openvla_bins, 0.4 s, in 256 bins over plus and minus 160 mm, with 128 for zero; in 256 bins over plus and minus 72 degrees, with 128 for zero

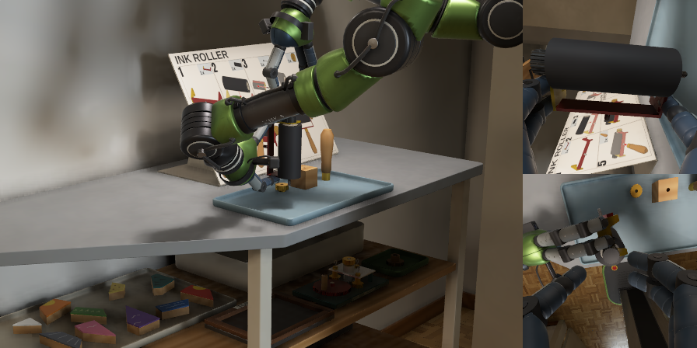R 54 -151 1604, -1 95 30, 71 -20 68, 42, tips 0 -33 146, 12 26 147, -12 26 147. L 24 -47 1645, 55 -20 81, -2 97 25, 102, tips 0 59 145, 12 -60 147, -12 -60 147. Base. Camera 473, 1 -97 -25

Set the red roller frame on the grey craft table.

128 128 128 128 128 128 73 128 129 128 128 128 128 128 128 128 128 128 128 128 128 128 176 128 128 128 128 128 128 128 128 128 128 128 128
